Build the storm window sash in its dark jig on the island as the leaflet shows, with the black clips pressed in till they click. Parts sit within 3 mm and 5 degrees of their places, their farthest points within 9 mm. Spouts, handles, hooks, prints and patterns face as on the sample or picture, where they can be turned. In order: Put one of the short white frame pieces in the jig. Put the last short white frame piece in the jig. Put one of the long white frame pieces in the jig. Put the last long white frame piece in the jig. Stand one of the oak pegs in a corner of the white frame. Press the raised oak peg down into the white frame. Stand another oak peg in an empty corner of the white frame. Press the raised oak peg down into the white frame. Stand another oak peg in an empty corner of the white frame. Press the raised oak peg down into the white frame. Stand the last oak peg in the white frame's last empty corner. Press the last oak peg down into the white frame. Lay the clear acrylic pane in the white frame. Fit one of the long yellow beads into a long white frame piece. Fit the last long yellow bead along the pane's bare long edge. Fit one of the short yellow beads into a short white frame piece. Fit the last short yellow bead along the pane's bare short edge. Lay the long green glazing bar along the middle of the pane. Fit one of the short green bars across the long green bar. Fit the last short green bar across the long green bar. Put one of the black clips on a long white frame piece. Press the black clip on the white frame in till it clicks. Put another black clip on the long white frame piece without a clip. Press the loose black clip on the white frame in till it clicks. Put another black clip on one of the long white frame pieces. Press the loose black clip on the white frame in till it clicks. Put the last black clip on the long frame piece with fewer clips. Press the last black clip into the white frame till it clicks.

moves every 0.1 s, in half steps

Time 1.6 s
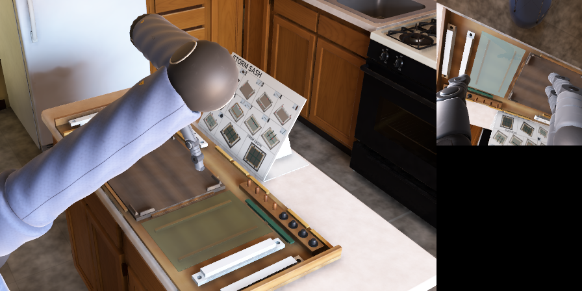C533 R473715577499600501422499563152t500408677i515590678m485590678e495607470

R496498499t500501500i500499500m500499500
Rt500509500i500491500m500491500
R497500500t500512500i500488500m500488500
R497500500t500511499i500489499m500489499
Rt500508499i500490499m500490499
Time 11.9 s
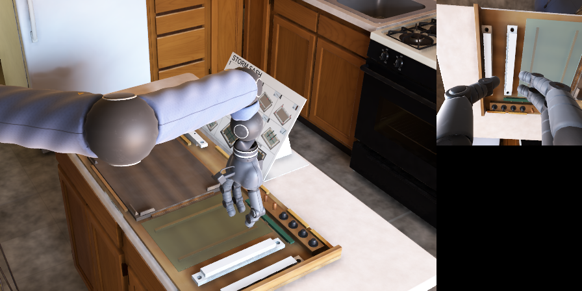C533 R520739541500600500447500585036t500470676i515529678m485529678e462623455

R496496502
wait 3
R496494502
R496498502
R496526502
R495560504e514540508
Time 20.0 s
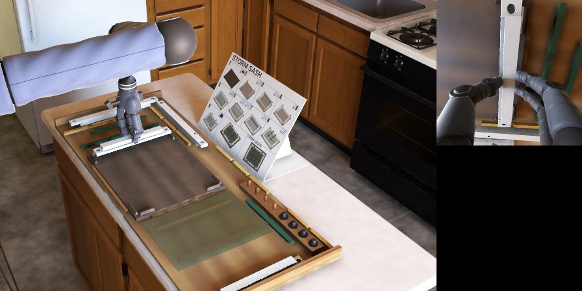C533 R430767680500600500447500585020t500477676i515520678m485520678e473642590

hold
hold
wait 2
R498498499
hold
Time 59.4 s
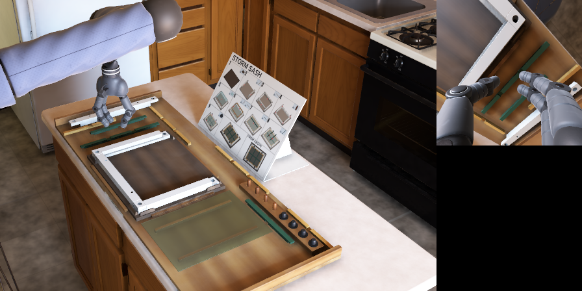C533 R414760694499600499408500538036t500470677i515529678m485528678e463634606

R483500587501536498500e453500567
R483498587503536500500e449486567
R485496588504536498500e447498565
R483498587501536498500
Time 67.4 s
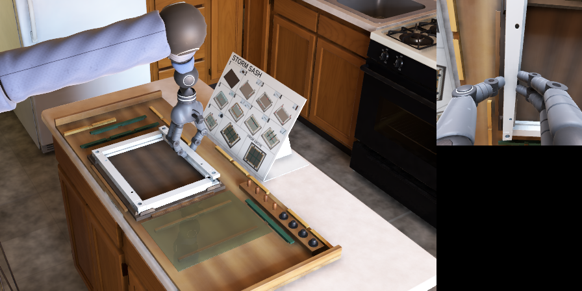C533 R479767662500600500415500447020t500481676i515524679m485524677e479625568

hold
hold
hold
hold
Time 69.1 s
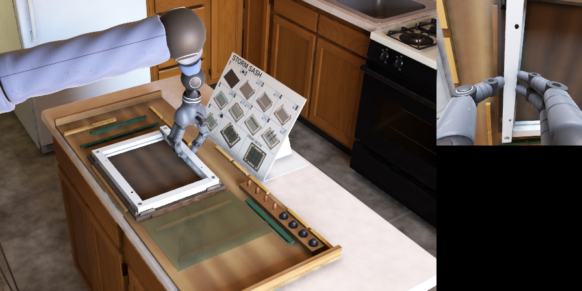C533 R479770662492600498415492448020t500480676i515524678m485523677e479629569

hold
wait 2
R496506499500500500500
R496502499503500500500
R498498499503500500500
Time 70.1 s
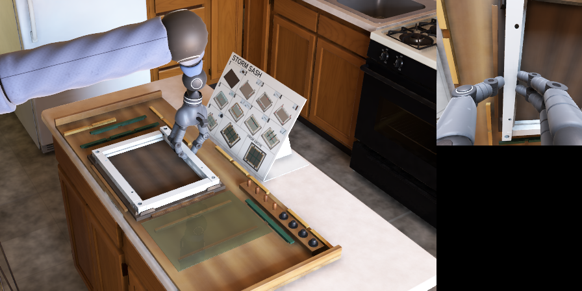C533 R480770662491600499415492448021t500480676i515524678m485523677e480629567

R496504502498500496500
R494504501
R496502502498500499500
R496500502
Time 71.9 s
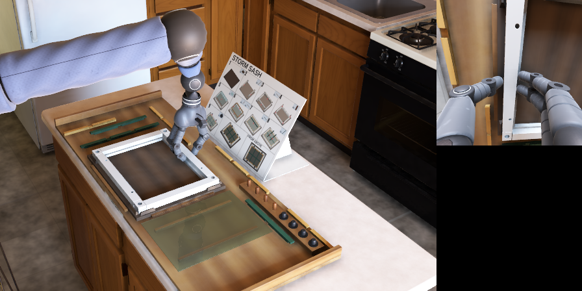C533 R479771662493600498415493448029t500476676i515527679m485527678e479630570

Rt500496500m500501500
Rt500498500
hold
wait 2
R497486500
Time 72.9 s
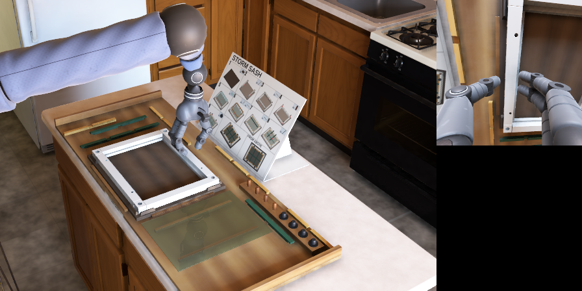C533 R482764660493600498415493448034t500471676i515528678m485528677e479624566

R567486445501500496500t500505500i500494500m500496501e515510446
R579500436502500497500t500505500i500495500m500496500e520532435
R580502435502500497500m500496500e516524437
R577502435501500496500t500501500i500499500m500499500e511512448
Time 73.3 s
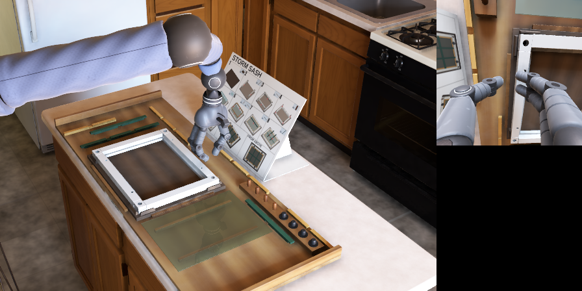C533 R499763646495600499415496448022t500477676i515521678m485523678e483627551

R577502440501500496500t500505498i500496499m500496499e511522448
R577502440501500496500t500501500i500499500m500497500e512536447
R575504438501500496500t500505499i500496499m500496499
R569500444501500496500t500510497i500492498m500493498
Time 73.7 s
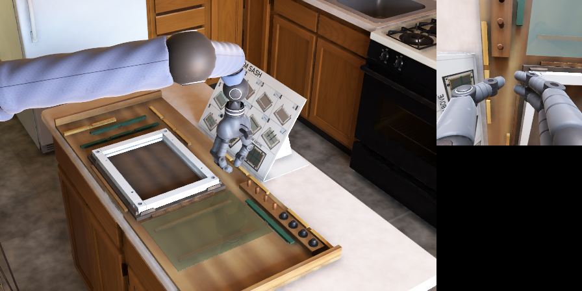C533 R515764634498600500415498448017t500480676i515519678m485521677e485631539

R554500453501500496500t500498501i500501501m500500501
R535498469
R520498483i500505501
R508498493500500497500
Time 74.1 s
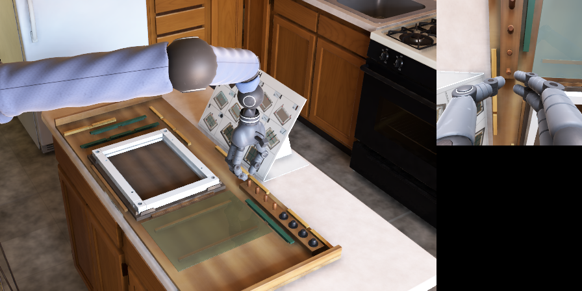C533 R527764625499600501415500448017t500479676i515519678m485519678e485632534

hold
hold
hold
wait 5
R496494502
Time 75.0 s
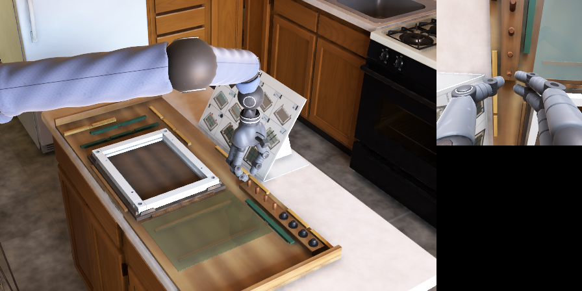C533 R528765624500600501415501448019t500479677i515520678m485520678e485632534

hold
hold
hold
R497504500
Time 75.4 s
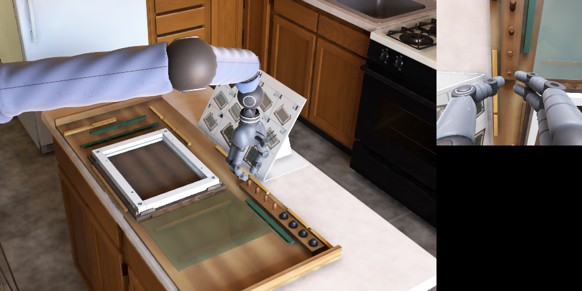C533 R527764625500600501415501448019t500479677i515520678m485520678e485631534

R497512500
R497520500
R497524500
R497520500
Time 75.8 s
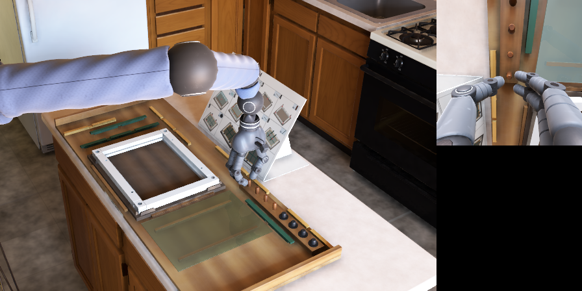C533 R527770625500600500415500448019t500479677i515520678m485520678e486634535

R497512500
hold
hold
R497496500t500504500i500496500m500495500
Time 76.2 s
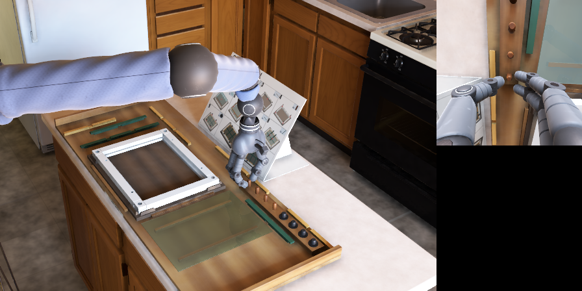C533 R527771625500600501415501448018t500479677i515520678m485520678e486636535

Rt500505500
Rt500505500i500496500m500494500
Rt500505500i500495500m500494500
Rt500505500m500494500
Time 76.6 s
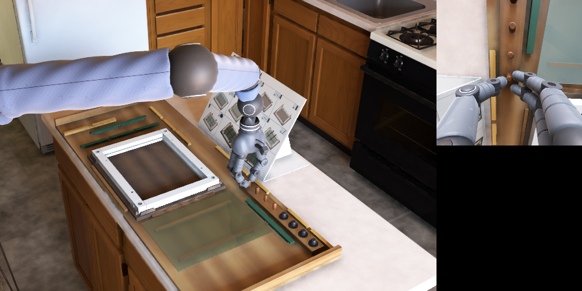C533 R528771625500600501415501448006t500485677i515514678m485513679e486636535

Rt500505500i500495500m500494500
Rt500503499i500498499m500498499
Rt500508496i500493497m500494497
Rt500514493i500488495m500491495
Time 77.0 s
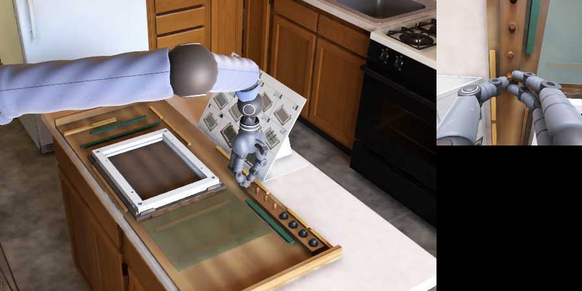C533 R528771625500600501415501448001t500488676i515514678m485508677e486636535

Rt500515492i500486494m500490495
Ri500484494m500492497
Rt500513494
hold
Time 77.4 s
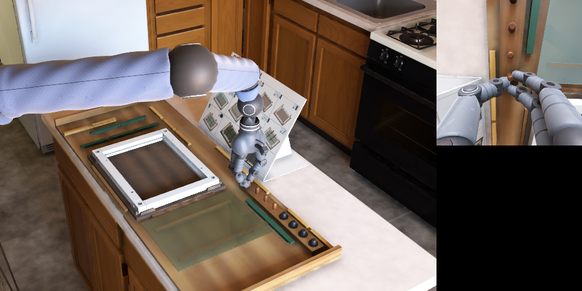C533 R528771625500600501415501448000t500490675i515514678m485502675e486636535

Ri500484493
hold
R497494500
R497486500
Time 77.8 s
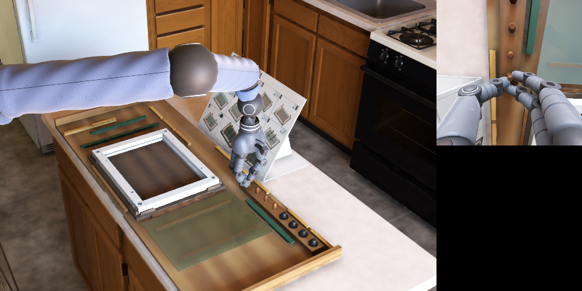C533 R528771625500600501415501448000t500490675i515514678m485502675e486636535

R494472501
R488448503e497474498
R477432508e495466496
R445444517499500502500e496476502
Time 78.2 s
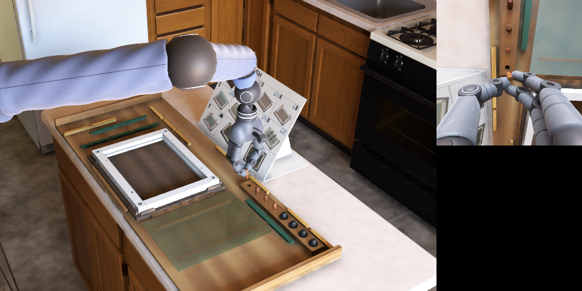C533 R524760626501600501415501448000t500490675i515514678m485502675e485629533

R416468527e497486510
R402486532496500502500e499494519
R396494533e499500524
R395498535498500503500e499500529
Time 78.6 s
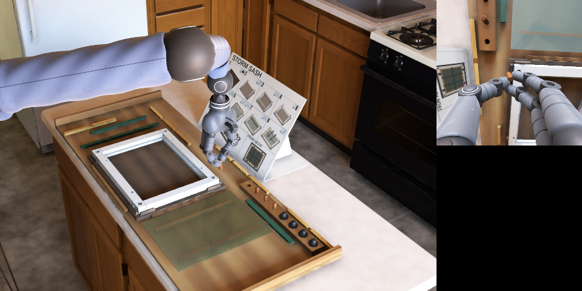C533 R502757633500600499415499448000t500490675i515514678m485502675e484626535

R395498535498500503500
R394498534498500503500
R394498534498500503500
R395498532i500483493
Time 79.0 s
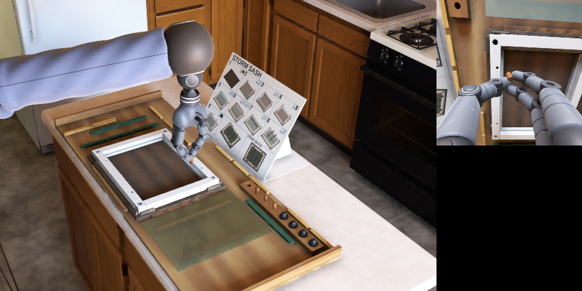C533 R479757640498600497414497448000t500490675i515514678m485502675e484626543

R394498534498500503500e495504551
R395498535496500502500e493502557
R395498535496500502500e493506557
R394498534498500503500e491508556
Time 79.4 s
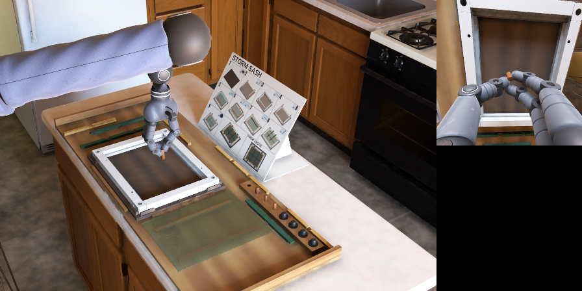C533 R456758647497600495414495449000t500490675i515514678m485502675e482626555

R396496533498500503500e489508559
R396498533e488510561
R395498535498500503500e486508564
R395498535
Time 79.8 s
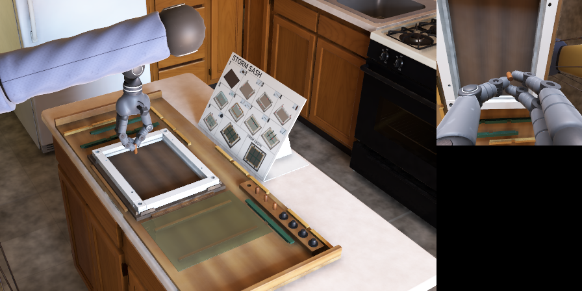C533 R433758655496600493415493449000t500490675i515514678m485502675e479627570

R394498534
R394498534498500503500
R398500532496500502500t500512495i500482492
R409502530
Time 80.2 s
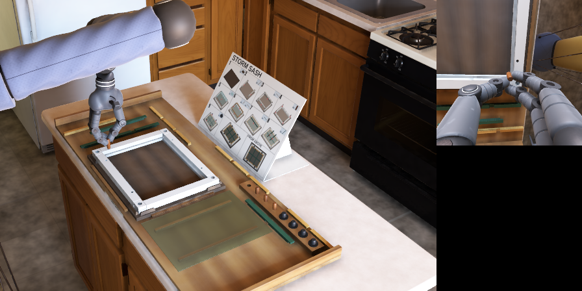C533 R410758662495599491415491449000t500489675i515513678m485501675e473630587

R425508524499500502500e478516553
R455514514e486514532
R484518505
R494512501
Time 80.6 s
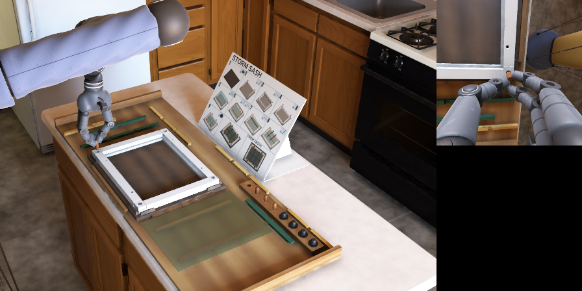C533 R402761664494599491415490449000t500489676i515513678m485501675e469633596

hold
R497498500
hold
hold
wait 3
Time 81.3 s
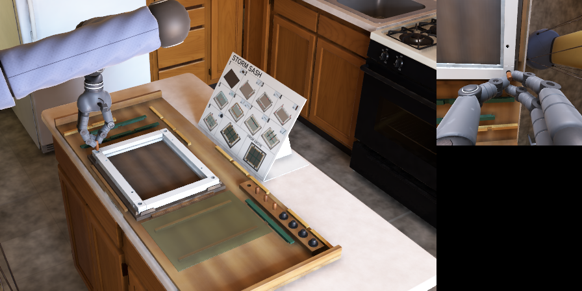C533 R402762664494599491415490449000t500489676i515513678m485501675e469633596

hold
hold
R497500500
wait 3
R496502499
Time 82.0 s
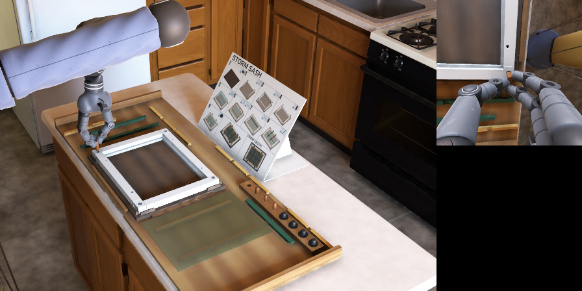C533 R402762664494599491415490449000t500489676i515513678m485501675e469633596

R494506501
R496510502
R497512500
R498512499
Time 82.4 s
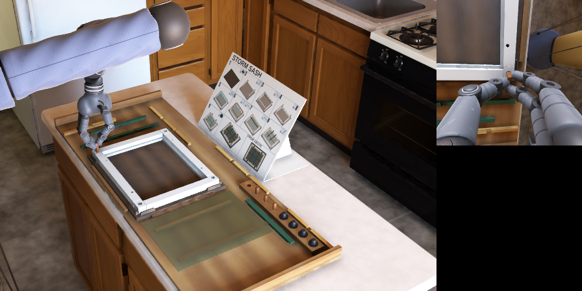C533 R402764665494599491415490449000t500490675i515513678m485501675e469635596

R498510499
hold
hold
hold
Rt500506498i500491497m500497499
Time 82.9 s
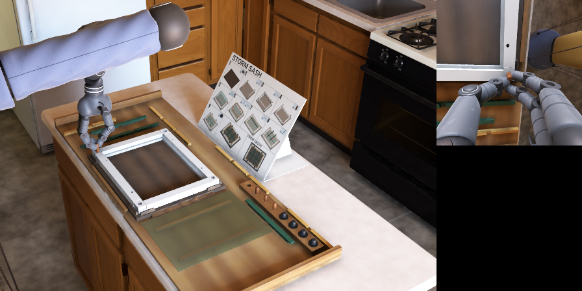C533 R402765664494599491415490449000t500490675i515513677m485501675e469636597

Rt500499500i500499500m500499500
Rt500498500i500501500m500502500
Rt500497500i500502500m500503500
Rt500497500i500503500m500504500
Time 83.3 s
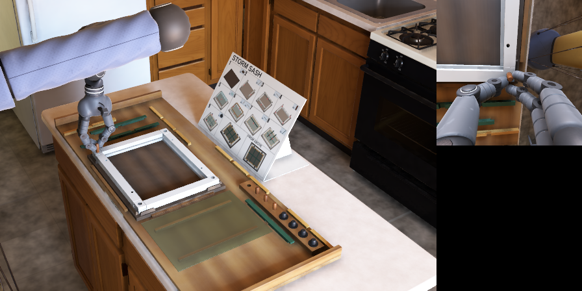C533 R402766664494599491415490449001t500486676i515516678m485504675e469636597

Rt500494500i500506500m500511501
Rt500494501i500506500m500512502
Ri500502500m500511502
Ri500499500m500507502
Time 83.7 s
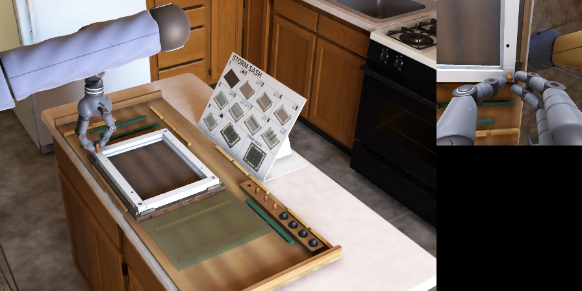C533 R402766664494599491415490449015t500481677i515520678m485516677e469636596

hold
R497492500
R497482500m500501500
R494472498504500495500m500501500
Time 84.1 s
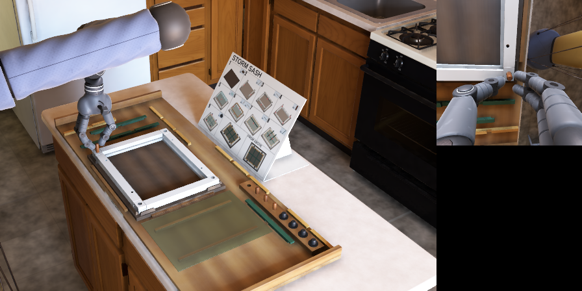C533 R402763664494599491415491449016t500480677i515519678m485518678e469635596

R489468492508498489500
R482472484513498482500
R475484479519500477500
R475496479521500475500e487482521
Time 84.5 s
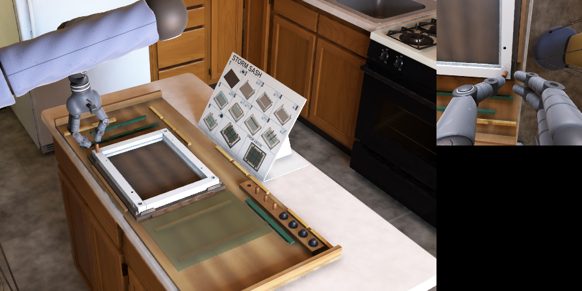C533 R398759661509600504415509449016t500480677i515519678m485519678e468629597

R479502482518498479500e476474532
R485510487513498485500e475472531
R492518494505500494500e482482521
R496524499e491498513
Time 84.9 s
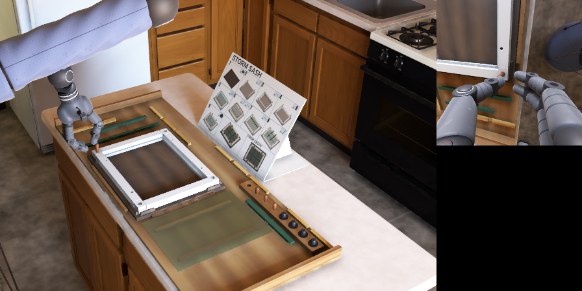C533 R396762659518598512416521449015t500481676i515519678m485519678e462624604

R498526499t500499500
R498530499
R500530500t500497501
R500528500t500496502
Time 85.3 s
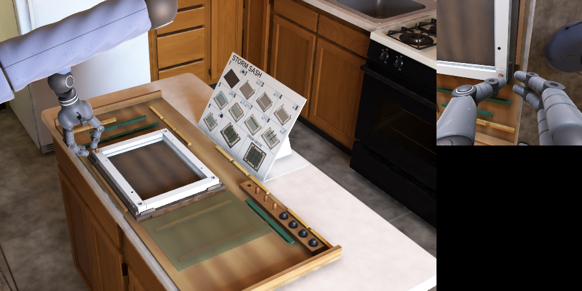C533 R396766659519598512417522449013t500483674i515519678m485519678e461626606

R498528499t500495503
R498530499t500494504
hold
R500530500t500494505
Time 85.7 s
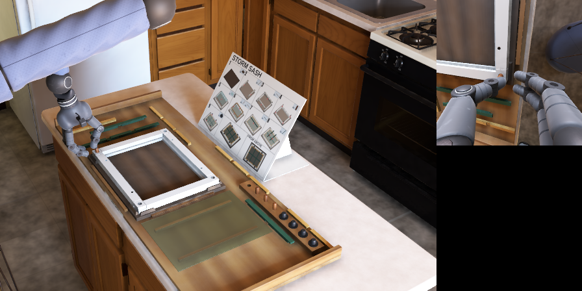C533 R396766658520597513417524450014t500482674i515519678m485519678e461626607

Rt500493505
Rt500492506
R498524499t500491506
R498514499
R508500499t500490506i500501500m500501500
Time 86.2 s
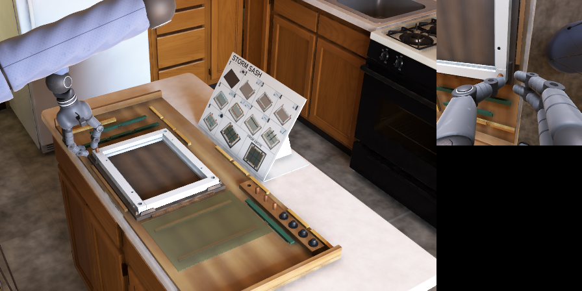C533 R396765658520597513417524449017t500479677i515519678m485519678e461626607

R523480492t500492504
R547472483495500506500t500494502e538476428
R573480474t500503498e550482405
R591492467496500505500t500506496e555498391
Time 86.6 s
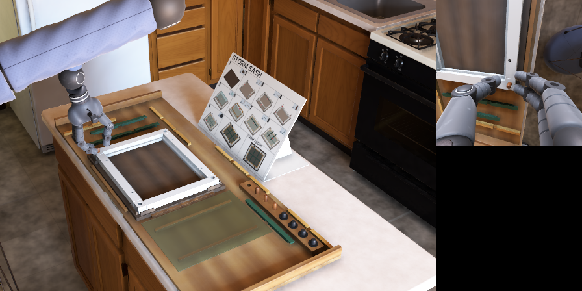C533 R407762655517598511416520449024t500473680i515520678m485520678e468622594

R596500466496500505500e552504389
R597500469498500503500t500503498e544504393
R594502470498500503500e536506400
R594500470498502503500e532504399
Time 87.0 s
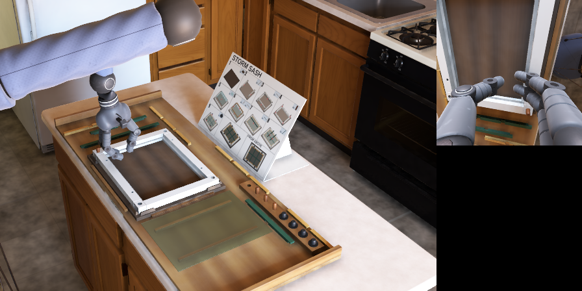C533 R430762648513599509416516448019t500478677i515520678m485520678e478622571

R595500468498502503500e525506405
R597500469498500503500e521506411
R597498469498500503500e516506417
R595500468498500503500e513508425
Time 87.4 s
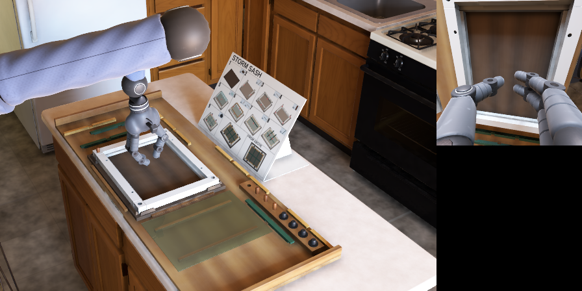C533 R452762641510599507415512449019t500478677i515520678m485520678e482622551

R595502468e508506434
R596500471499500502500
R594500470498500503500
R595500468498500503500e510540438
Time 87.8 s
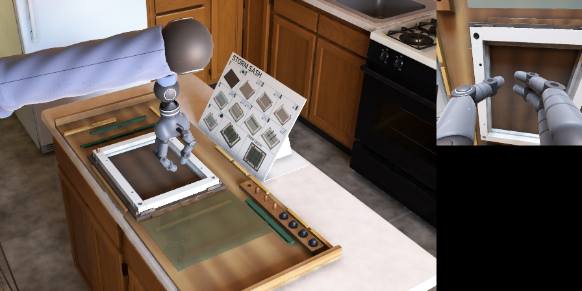C533 R471763635508600506415509448019t500478677i515520678m485520678e484623537

R595500468e510546443
R596502466499500502500e504524461
R597498469496500502500
R594498473496502502500
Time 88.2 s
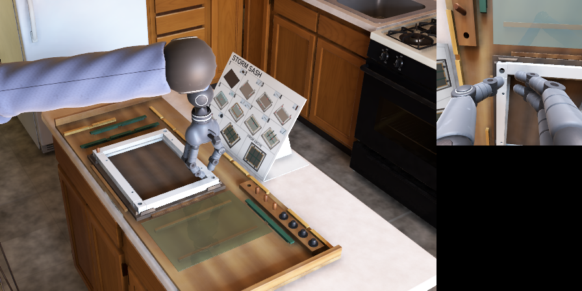C533 R497764627504600504415505448019t500478677i515520678m485520678e485629527

R593498471499502502500
R595500468499500502500
R596500466499500502500e501506506
R590498472497500500500e503516510
